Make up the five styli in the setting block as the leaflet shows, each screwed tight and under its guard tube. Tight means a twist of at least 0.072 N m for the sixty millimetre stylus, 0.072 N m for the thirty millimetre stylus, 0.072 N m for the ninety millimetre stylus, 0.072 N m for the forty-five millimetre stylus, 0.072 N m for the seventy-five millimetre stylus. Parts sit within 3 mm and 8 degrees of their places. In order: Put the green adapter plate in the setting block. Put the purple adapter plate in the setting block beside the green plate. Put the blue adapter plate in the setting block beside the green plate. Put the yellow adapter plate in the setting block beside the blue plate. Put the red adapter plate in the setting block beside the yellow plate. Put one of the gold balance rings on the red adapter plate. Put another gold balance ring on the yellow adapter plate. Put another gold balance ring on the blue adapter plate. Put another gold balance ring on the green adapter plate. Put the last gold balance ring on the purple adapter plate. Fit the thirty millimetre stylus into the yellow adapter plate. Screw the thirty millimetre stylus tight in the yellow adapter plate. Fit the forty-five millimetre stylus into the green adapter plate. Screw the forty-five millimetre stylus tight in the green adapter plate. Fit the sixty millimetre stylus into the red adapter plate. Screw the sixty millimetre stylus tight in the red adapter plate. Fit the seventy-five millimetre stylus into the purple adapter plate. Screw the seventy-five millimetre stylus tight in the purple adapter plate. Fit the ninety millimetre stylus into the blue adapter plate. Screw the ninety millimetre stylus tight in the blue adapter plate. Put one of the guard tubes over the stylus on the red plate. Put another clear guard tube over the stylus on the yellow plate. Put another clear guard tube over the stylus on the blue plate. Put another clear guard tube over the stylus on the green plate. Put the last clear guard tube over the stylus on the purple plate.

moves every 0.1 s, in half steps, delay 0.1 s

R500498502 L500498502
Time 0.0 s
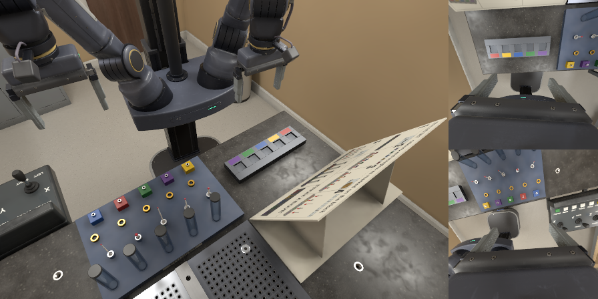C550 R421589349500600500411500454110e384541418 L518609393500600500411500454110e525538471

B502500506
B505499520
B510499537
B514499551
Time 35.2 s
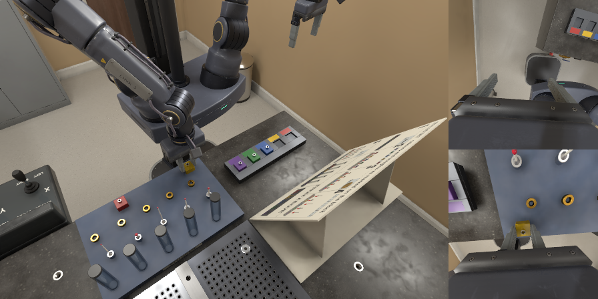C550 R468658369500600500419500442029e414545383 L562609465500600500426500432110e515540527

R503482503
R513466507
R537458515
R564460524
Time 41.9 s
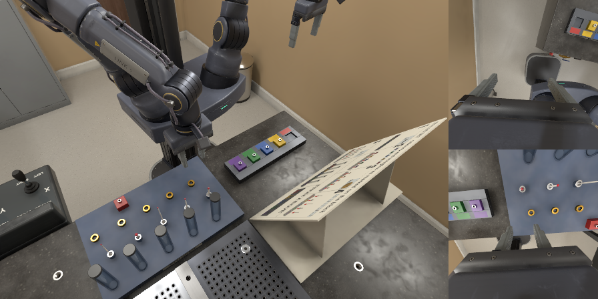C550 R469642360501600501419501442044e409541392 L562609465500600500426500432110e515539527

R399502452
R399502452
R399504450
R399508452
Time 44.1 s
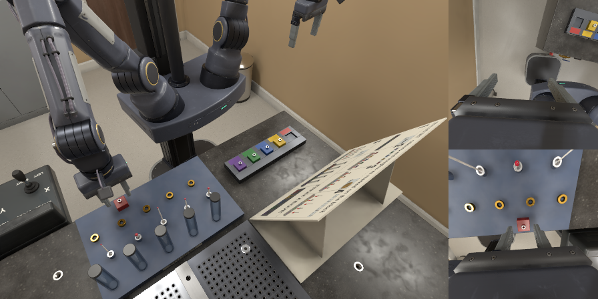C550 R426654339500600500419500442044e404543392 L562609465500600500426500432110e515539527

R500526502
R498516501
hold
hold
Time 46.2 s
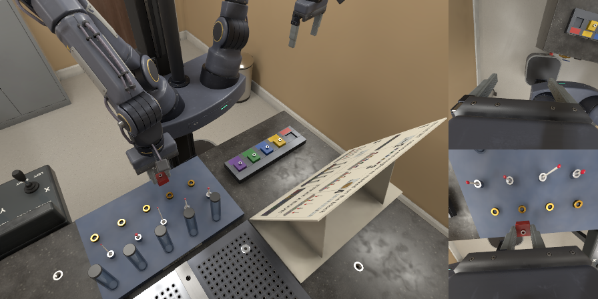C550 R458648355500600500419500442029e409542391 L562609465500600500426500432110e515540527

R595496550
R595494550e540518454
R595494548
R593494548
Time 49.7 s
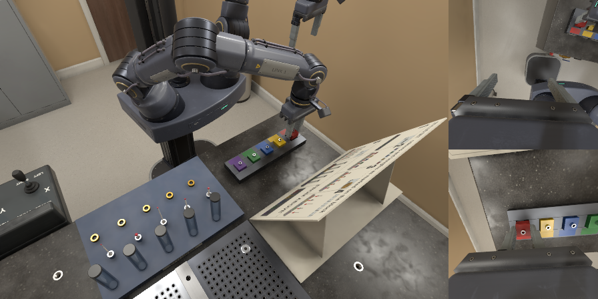C550 R552656402500600500419500442029e481569382 L562609465500600500426500432110e515540527

R496512499
R498506500
hold
hold
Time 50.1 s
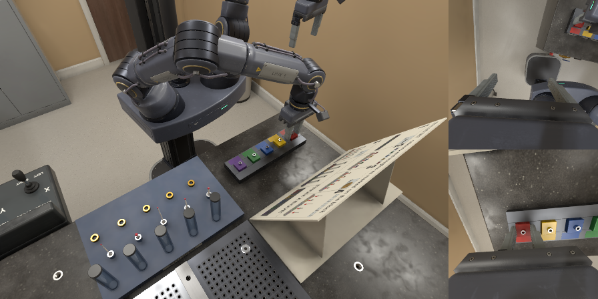C550 R552659402500600500419500442029e482570382 L562609465500600500426500432110e515539527

R496500499500500500510
hold
hold
hold
R498500501
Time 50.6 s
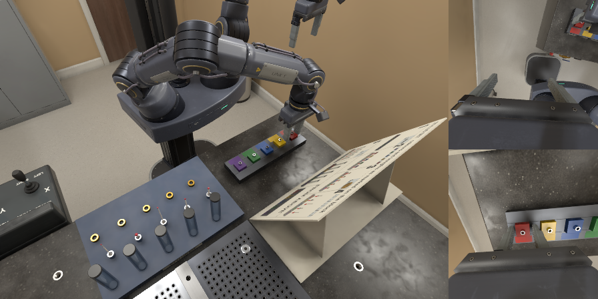C550 R551659402500600500419500442039e482570382 L562609465500600500426500432110e515540527

hold
R498486501
R498464500
R489440495500500500494
R471422485e459466490
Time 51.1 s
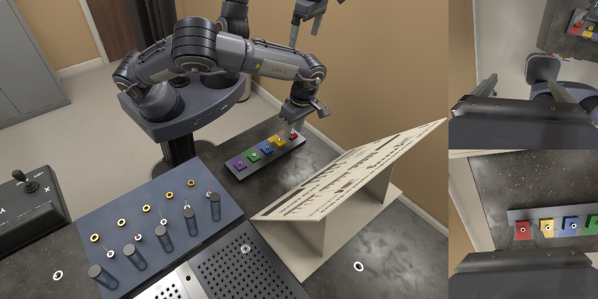C550 R551652401500600500419500442039e479567383 L562609465500600500426500432110e515540527

R446426470
R422454456
R406480446
R401498442
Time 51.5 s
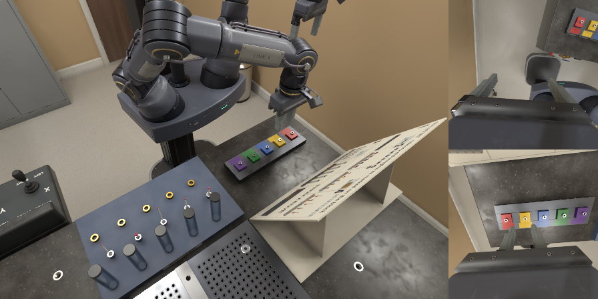C550 R536641392501600499419500442033e463557378 L562609465500600500426500432110e515539527

R402508445e414478474
R400512444e413482478
R400512444
R404512445
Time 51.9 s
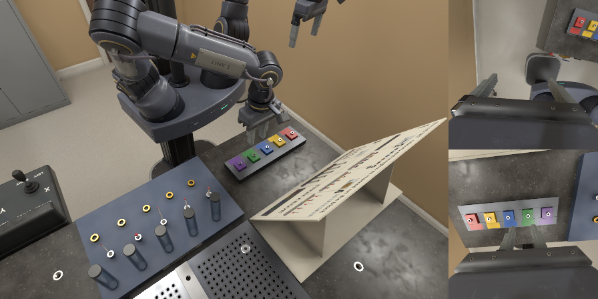C550 R514644380500600500419500442033e443552374 L562609465500600500426500432110e515539527

R402512445
R404512445
R403512443
R400512444
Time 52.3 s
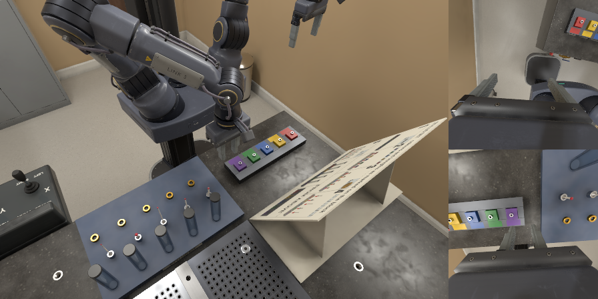C550 R493647368500600500419500442033e426548377 L562609465500600500426500432110e515539527

R404516447
R410520449e449496514
R428524459
R453528474
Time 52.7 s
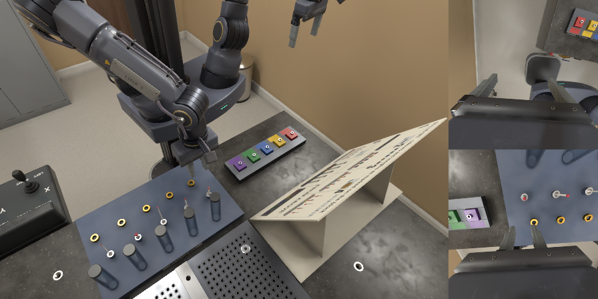C550 R474651357500600500419500442033e415547380 L562609465500600500426500432110e515539527

R478524488
R493512496
R498504501
R500500502
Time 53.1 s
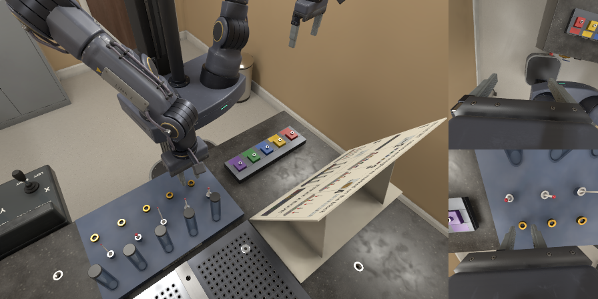C550 R471655355500600500419500442033e415548379 L562609465500600500426500432110e515539527

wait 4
R500498502
hold
hold
R501510502
R501522502
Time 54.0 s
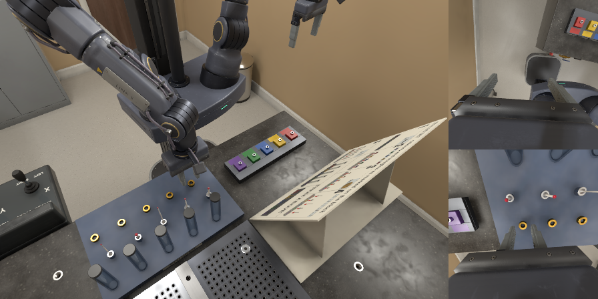C550 R472655355500600500419500442033e415548378 L562609465500600500426500432110e515539527

R500526502
R500522502
R500510502
hold
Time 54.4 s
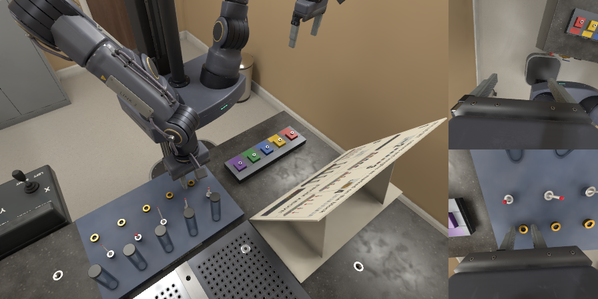C550 R472660355500600500419500442033e417550375 L562609465500600500426500432110e515539527

hold
R498500501500500500467
hold
hold
hold
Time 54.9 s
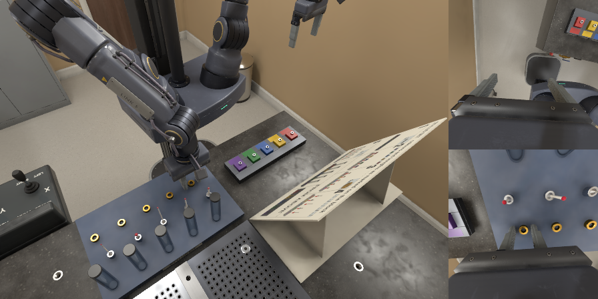C550 R472660356500600500419500442033e417550375 L562609465500600500426500432110e515539527

hold
hold
hold
hold
R500494502
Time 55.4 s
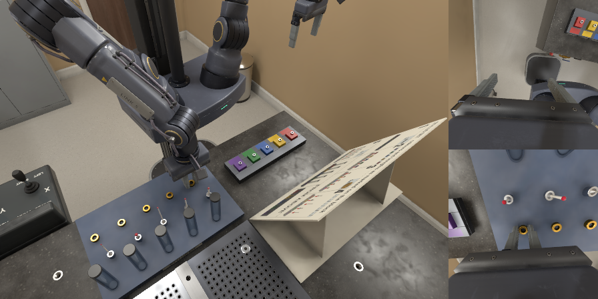C550 R472660356500600500419500442019e417550375 L562609465500600500426500432110e515539527

R500478502
R505462505
R532456520
R563458538
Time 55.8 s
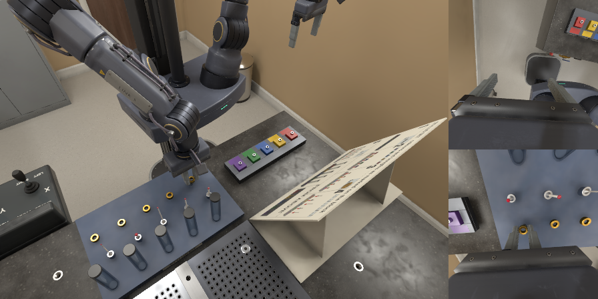C550 R475654357500600500418500442019e416548379 L562609465500600500426500432110e515539527

R581468549
R587478555e548512479
R587484555
R588488553
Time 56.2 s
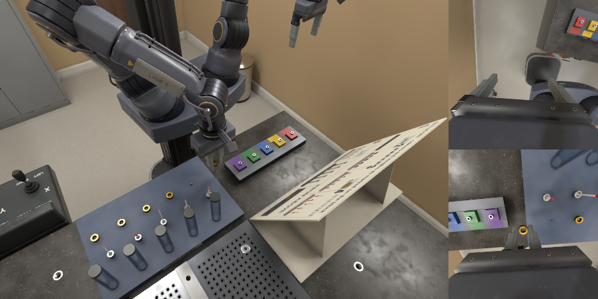C550 R494649368499600500419499442019e427550375 L562609465500600500426500432110e515540527

R588488553
R589488555
R589488555
R588488553
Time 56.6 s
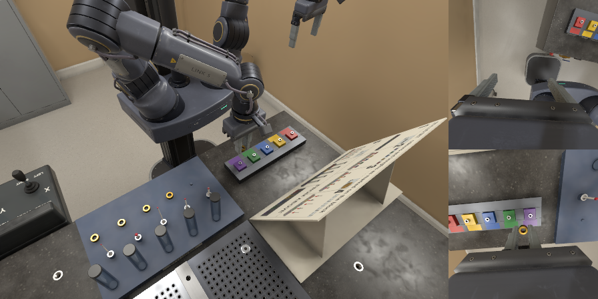C550 R514646380499600500419499442019e444553374 L562609465500600500426500432110e515540527

R589488555e580524503
R589488555e580528510
R589488555e582528520
R589490555e582528527
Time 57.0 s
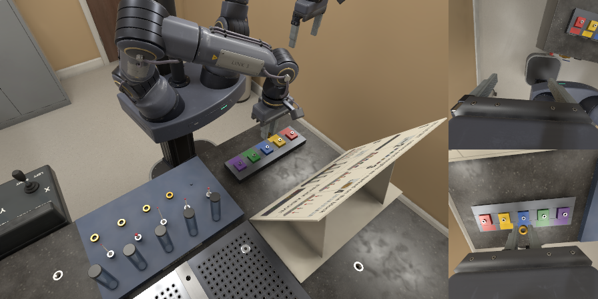C550 R534644392499600500419499442019e462559376 L562609465500600500426500432110e515540527

R584496552
R575502545
R554512532
R529520517
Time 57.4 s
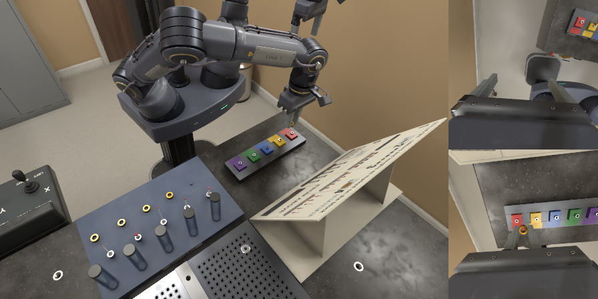C550 R550645401499600500419499442019e477565383 L562609465500600500426500432110e515539527

R511514507
R500506502
hold
hold
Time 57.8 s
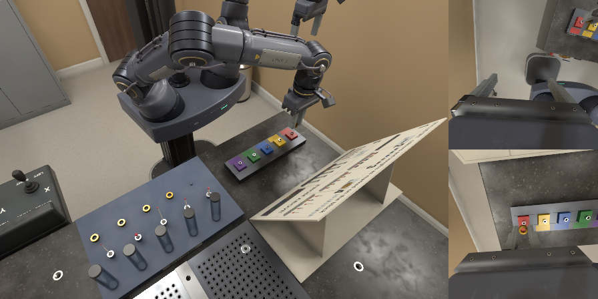C550 R552647402500600500419500442019e479566383 L562609465500600500426500432110e515539527

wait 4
R496500499
hold
hold
hold
R496514499
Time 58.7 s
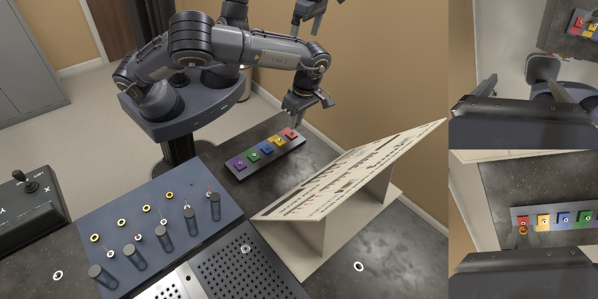C550 R552647402500600500419500442019e479566383 L562609465500600500426500432110e515539527

R496530499
R496534499
R498528500
R498522500
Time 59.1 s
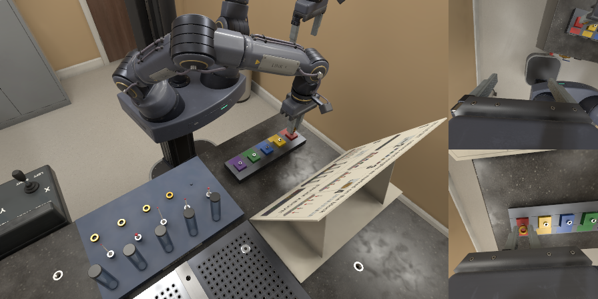C550 R551653402500600500419500442019e481568383 L562609465500600500426500432110e515539527

R498516501
R498508501
hold
hold
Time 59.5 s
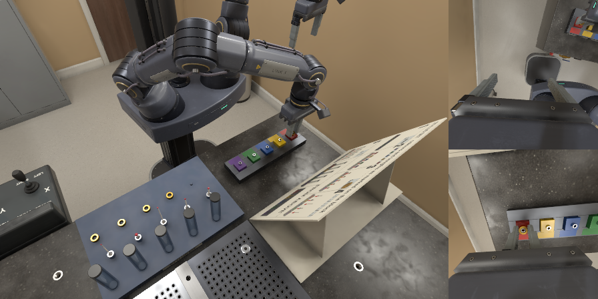C550 R552656402500600500419500442019e481569382 L562609465500600500426500432110e515539527

R498500500500500500510
hold
hold
hold
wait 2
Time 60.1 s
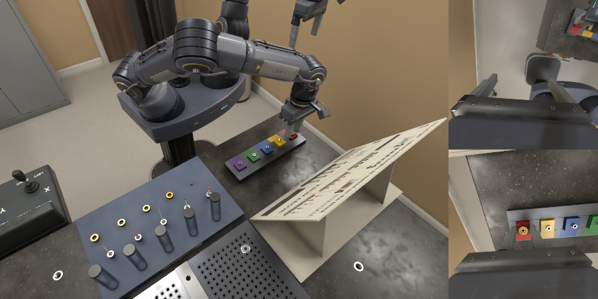C550 R552656402500600500419500442029e481569382 L562609465500600500426500432110e515539527

R494486499
R492466498e487490495
R474454487500500498504
R442458467
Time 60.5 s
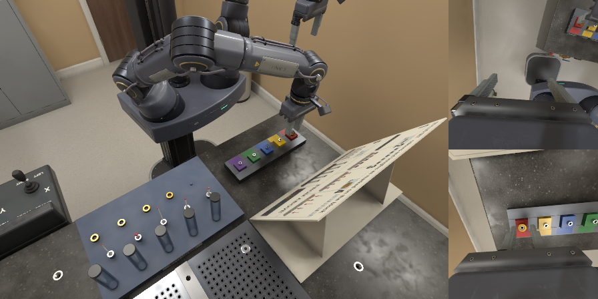C550 R549651401500600500419500442033e478566381 L562609465500600500426500432110e515539527

R417466451
R407482444
R403492443e413472470
R401498442e412476474
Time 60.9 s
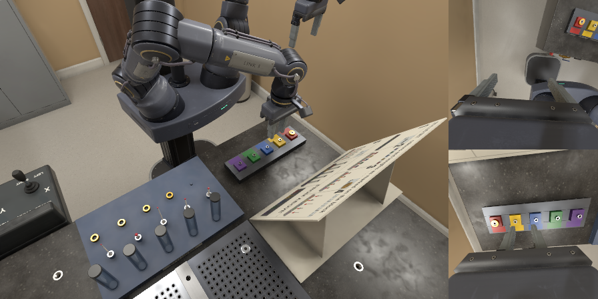C550 R530646389501600500419501442033e459558375 L562609465500600500426500432110e515540527

R403500443e414476483
R401500442
R403500443
R405500443
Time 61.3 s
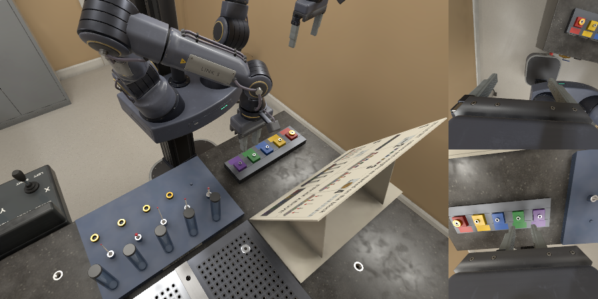C550 R509647376501600500419501442033e439552373 L562609465500600500426500432110e515539527

R403500443
R405498443
R403498443500500502500
R404500445e437488523
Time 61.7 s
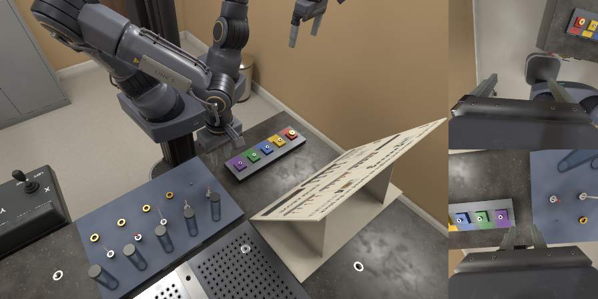C550 R488647364501600500419500442033e422547378 L562609465500600500426500432110e515539527

R403502443e440490526
R403502443
R408508446
R412518449
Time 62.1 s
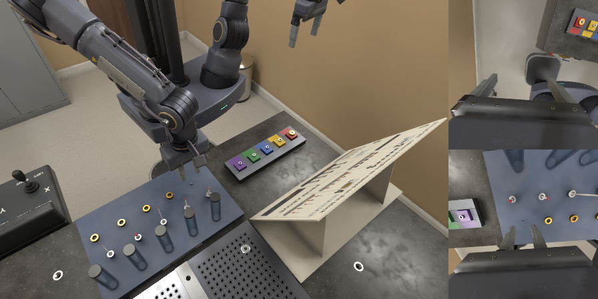C550 R468648351500600500419500442033e411545384 L562609465500600500426500432110e515539527

R430526458
R461532476
R483528492
R494516499
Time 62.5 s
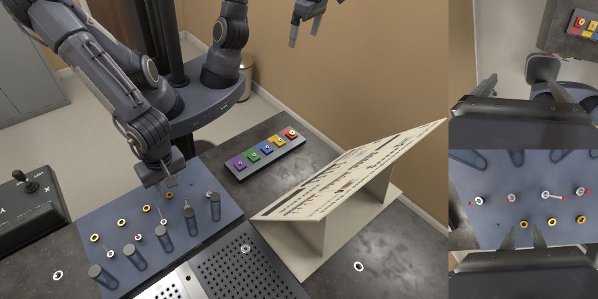C550 R457654345500600500419500442033e409547383 L562609465500600500426500432110e515539527

hold
hold
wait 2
R500500502
R500502502
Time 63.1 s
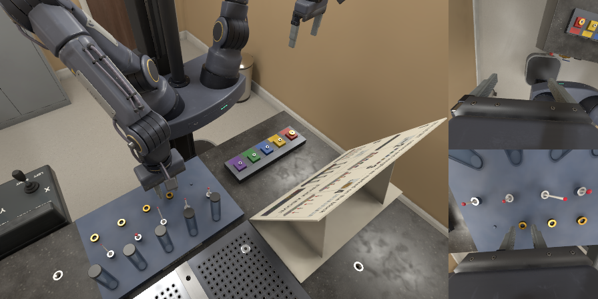C550 R457655345500600500419500442033e409547382 L562609465500600500426500432110e515539527

R500510502
R500520502
R500524502
R500520502
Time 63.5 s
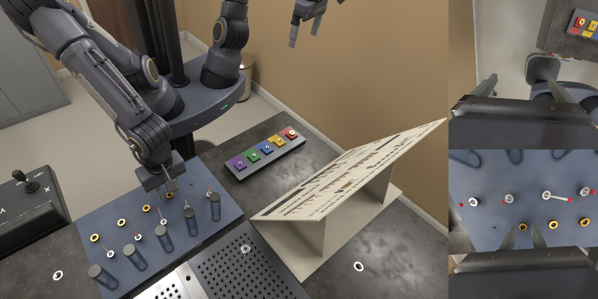C550 R457658345500600500419500442033e410548380 L562609465500600500426500432110e515539527

R500512502
hold
hold
R500498502500500500467
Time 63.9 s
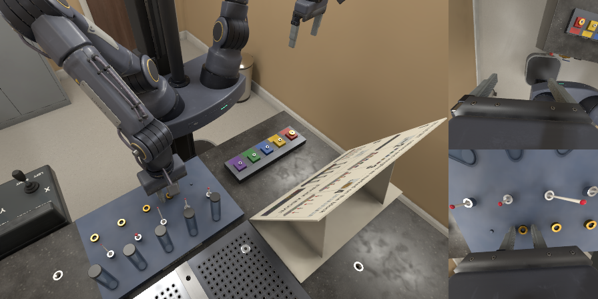C550 R457661345500600500419500442033e410549378 L562609465500600500426500432110e515539527

hold
hold
hold
hold
hold
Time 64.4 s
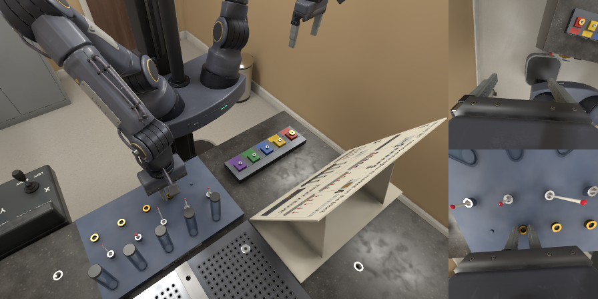C550 R458661345500600500419500442019e410549378 L562609465500600500426500432110e515539527

R498494501
R500478502
R507460506
R535454523
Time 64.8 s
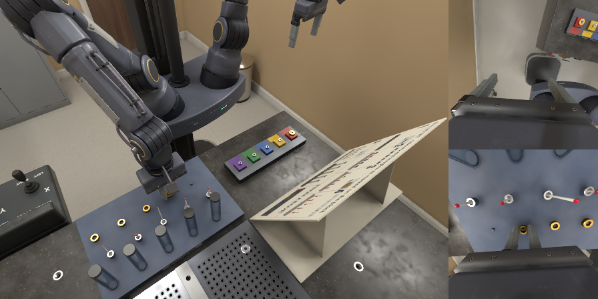C550 R458656346500600500419500442019e410547381 L562609465500600500426500432110e515539527

R566458541
R584470552e525502490
R591480556e532508477
R591486558
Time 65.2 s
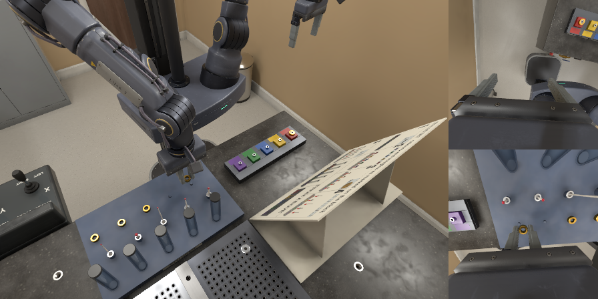C550 R475649356499600500419499442019e415547380 L562609465500600500426500432110e515540527

R591488556
R591488556
R591488556
R593488558
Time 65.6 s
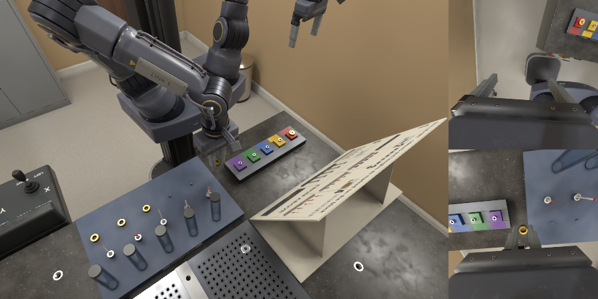C550 R496647368499600500419499442019e428550375 L562609465500600500426500432110e515539527

R593488558e574520485
R591488556e575522490
R593486556e581522497
R593488558e583520506
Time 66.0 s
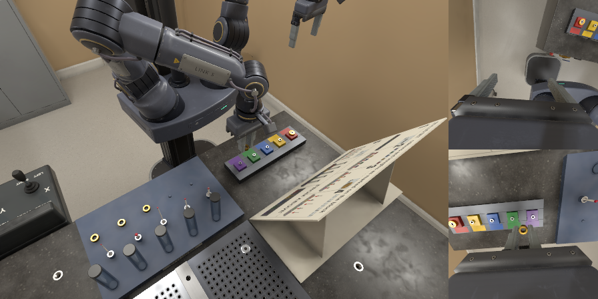C550 R517644380499600500419500442019e446554373 L562609465500600500426500432110e515540527

R591490558e583522512
R589496555e584526517
R581502549e576528519
R557512535
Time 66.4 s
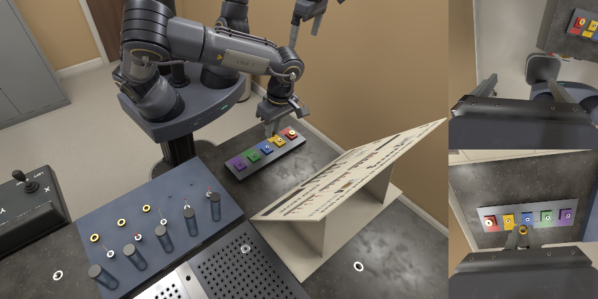C550 R536644391499600500419499442019e464560376 L562609465500600500426500432110e515540527

R530520520
R511514507
R501506502
hold
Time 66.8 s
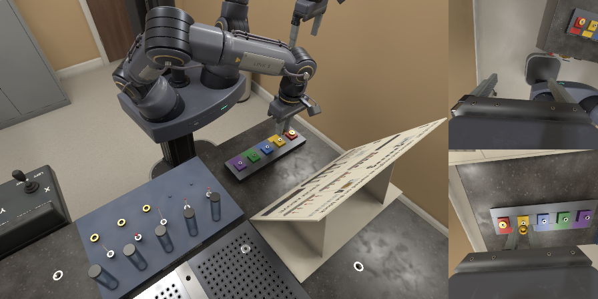C550 R541647394500600500419500442019e469562378 L562609465500600500426500432110e515540527

hold
R496500499
hold
hold
hold
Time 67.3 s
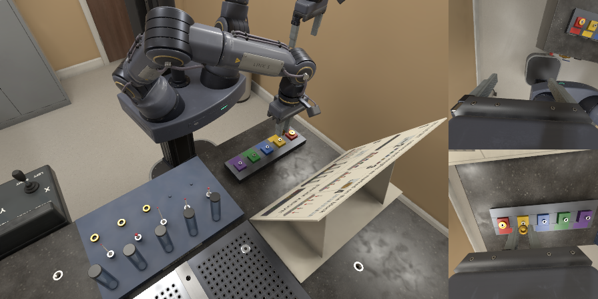C550 R541647394500600500419500442019e469562377 L562609465500600500426500432110e515540527

R498514501
R496530501
R496534501
R498528501
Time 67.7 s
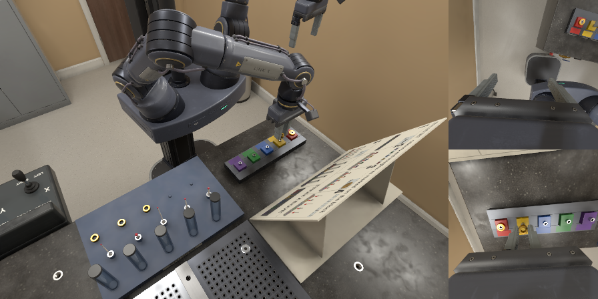C550 R541652394500600500419500442019e470564377 L562609465500600500426500432110e515540527

R498522501
R498516500
R498510500
R498502501
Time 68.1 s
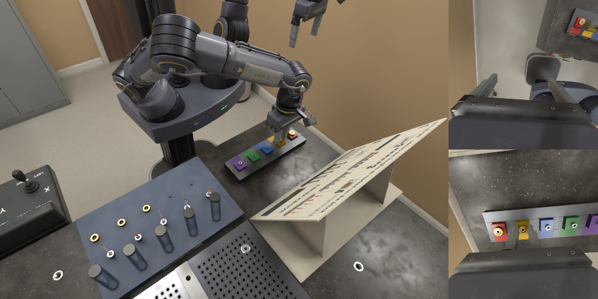C550 R541656394500600500419500442019e471565377 L562609465500600500426500432110e515540527

hold
hold
R498500501500500500510
hold
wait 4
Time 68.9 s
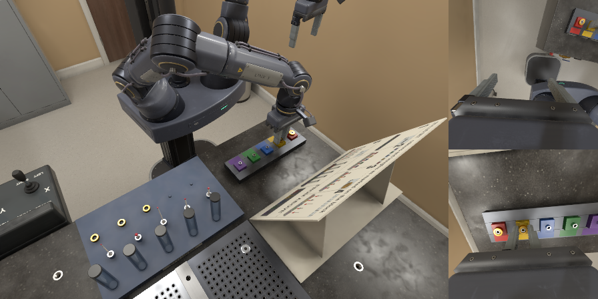C550 R541656394500600500419500442019e471565377 L562609465500600500426500432110e515540527

hold
hold
R498488500
R496468499
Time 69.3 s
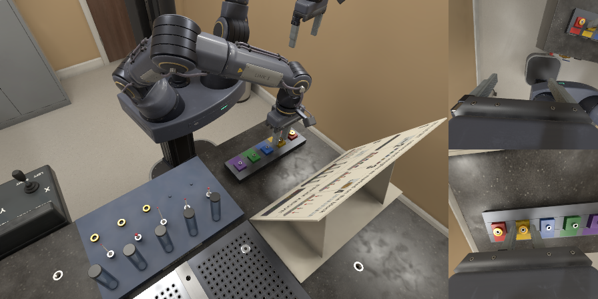C550 R540656394500600500419500442029e471565377 L562609465500600500426500432110e515540527

R483448492500500500504
R461436476e447468489
R435446461e428466482
R419470451e418468484
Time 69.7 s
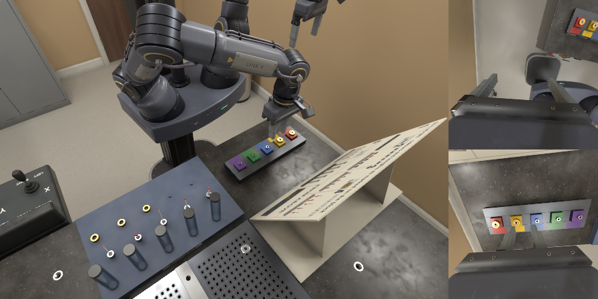C550 R533644390500600500419500442033e461558375 L562609465500600500426500432110e515539527

R410488447500500500500e413472485
R408500446e414478489
R407504444e417480494
R407506444
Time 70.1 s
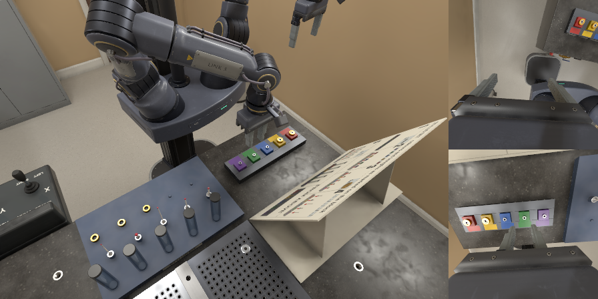C550 R513643377500600500419500442033e441553373 L562609465500600500426500432110e515540527

R408506446
R407508444
R411508445
R410506447
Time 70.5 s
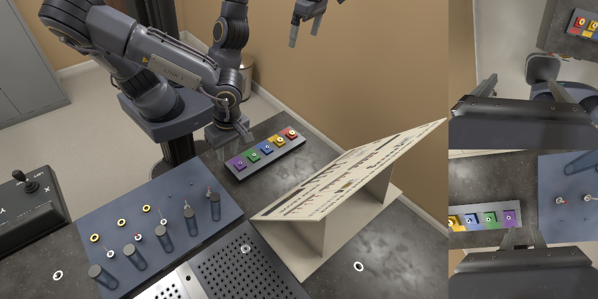C550 R493645365500600500419500442033e425549376 L562609465500600500426500432110e515540527

R408506446
R408506446
R407506444
R407506444e455494522
